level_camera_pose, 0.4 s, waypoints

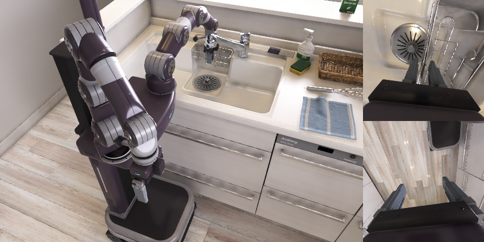R -116 729 484, 0 100 0, 38 0 93, 94. L 131 1001 1514, 1 100 2, 42 -3 91, 28. Base. Camera 1781, -3 71 71, 100 4 0
R471682371500600500538500593094 L533750628501600502542497591028 B500500500

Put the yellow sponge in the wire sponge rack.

L536724625504600508550491586028
